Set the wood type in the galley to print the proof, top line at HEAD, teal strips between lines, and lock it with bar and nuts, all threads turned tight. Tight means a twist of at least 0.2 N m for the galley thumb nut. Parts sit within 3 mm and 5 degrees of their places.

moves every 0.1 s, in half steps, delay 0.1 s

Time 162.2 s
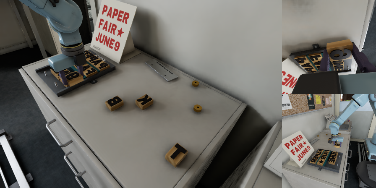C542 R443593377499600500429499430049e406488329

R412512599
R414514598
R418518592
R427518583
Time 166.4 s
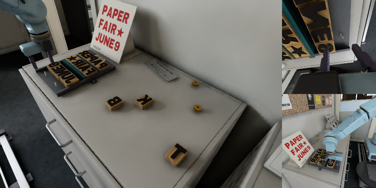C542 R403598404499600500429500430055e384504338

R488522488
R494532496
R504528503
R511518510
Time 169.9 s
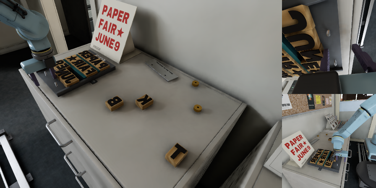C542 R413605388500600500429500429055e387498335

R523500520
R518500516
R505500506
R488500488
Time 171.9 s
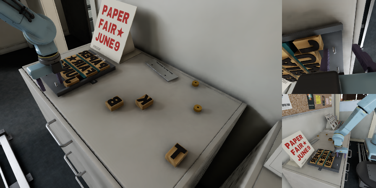C542 R421605380500600500430500429055e393494333

R532500465
R532500478
R524500500
R522500514
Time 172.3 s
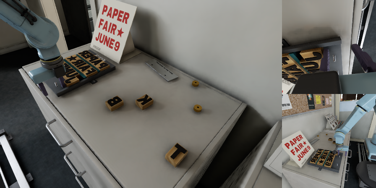C542 R426605375500600500429500429055e397492332

R523500520
R515500517
R508500507
R504500503
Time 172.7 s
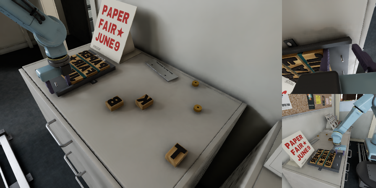C542 R430605378500600500429500429055e399494334

hold
hold
R495498494
R490494489
R491480491
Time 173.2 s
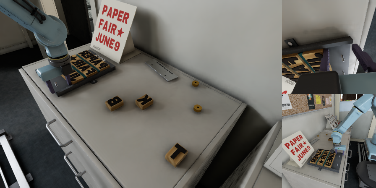C542 R430605378500600500430500429055e399493333

R499468498500498500500
R519468507501486502500
R539474512501468502500
R561476522505444502500
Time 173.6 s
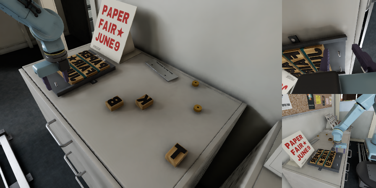C542 R430600377499600500433500426055e399490330

R577478528507422501510
R589484529509414500500
R587488530509410500500
R592490531510406498500
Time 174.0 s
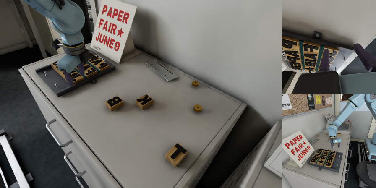C542 R444595382498600504471503404059e416489329

R592494531510408498500
R592496531511410495500
R597498532513406494500
R595500532512406492500
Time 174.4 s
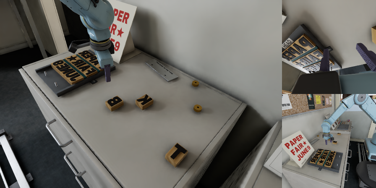C542 R466593390495599509546511412065e437494328

R592504531514410491500
R590508530514410491500
R586510528513414490500
R583512529515414489500
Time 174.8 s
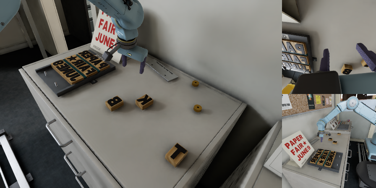C542 R484594396493599514589513456065e457504326

R577514528515416489500
R574516525514420487500
R572520526514426487500
R564522523511442490500
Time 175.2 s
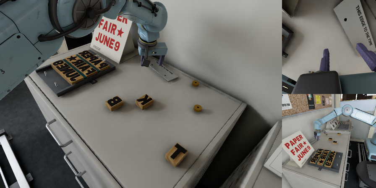C542 R504596402490598520597504526065e470520326

R543518517506466495500
R522510509503484496500
R509504505
hold
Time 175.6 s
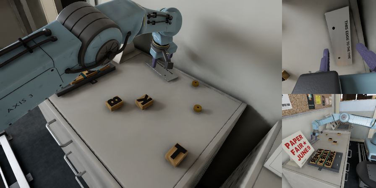C542 R514600406489597522585498552065e474536328

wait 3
R500500500
hold
R498500501
hold
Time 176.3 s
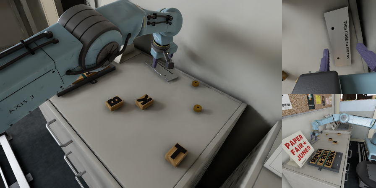C542 R515600406489597522584497554065e474537329

hold
hold
R504506503502500499500
R504514505
R504528505
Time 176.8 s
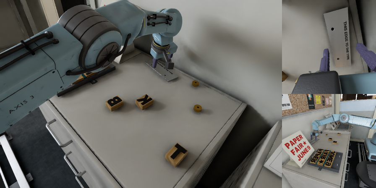C542 R515601406490597523584497553065e474537329

R502536504501498502500
R503530501
R503518501
R503506501
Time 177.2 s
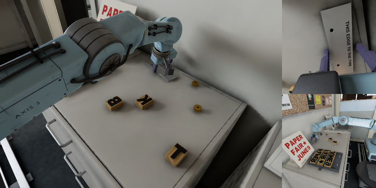C542 R515607407489597523584497554065e475543330

hold
hold
hold
R500500500500500500482
hold
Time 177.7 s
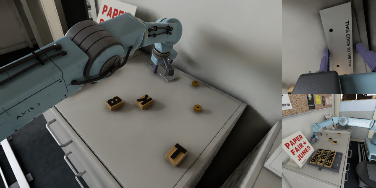C542 R516608407489597523584497554065e475544330

hold
hold
hold
hold
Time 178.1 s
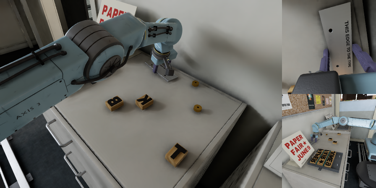C542 R516608407489597523584497554055e475544330

R500492500
R500482500500500500490
R501468502
R501460502
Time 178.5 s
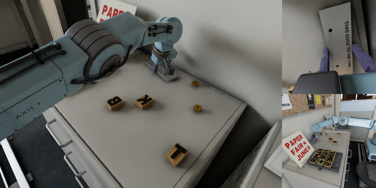C542 R516607407488597523584497554054e475543330

R491462495
R477470484
R467476476
R458482467500498500500
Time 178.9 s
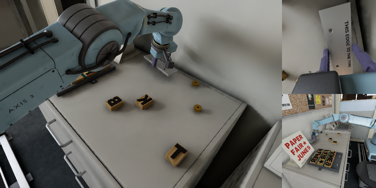C542 R513599406489597523584497554054e474534328

R450486460
R445488453500496500500
R440488449
R425488440500496500500
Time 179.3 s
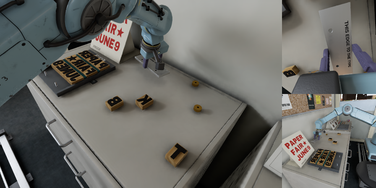C542 R503596398488597523583497555054e473515319

R415486436500496500500
R401488432500494500500
R392488432500494500500
R384490438498494501500
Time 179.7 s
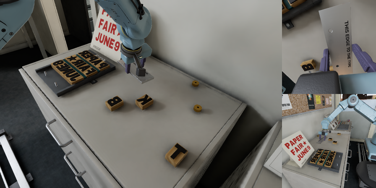C542 R485593384488597523581496558054e467497310

R379492445498492501500
R376496457498492501500
R373498470500494500500
R371502488500492500500
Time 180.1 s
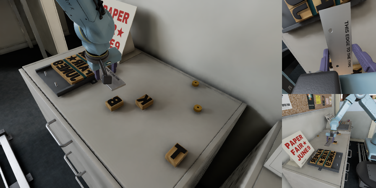C542 R459592372487597522579497562054e456484305

R371506504498492501500
R374512524498492501500
R377514540500492500500
R391518554500492500500
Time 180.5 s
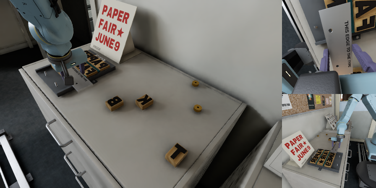C542 R431593372486597520575497566054e441480311

R407522555500492500500
R436520542
R461516525
R484510512
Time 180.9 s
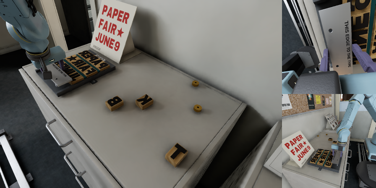C542 R412597382484597519571498570054e429485322

hold
hold
hold
hold
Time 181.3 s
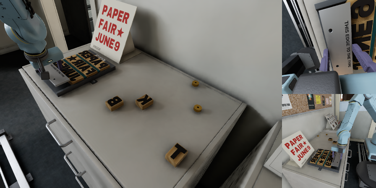C542 R408599384485597520572497570054e428486324

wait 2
R498498501501500497500
R498500501505500496500
R497500499506500495500
R497498499506500495500
R496498502506500495500
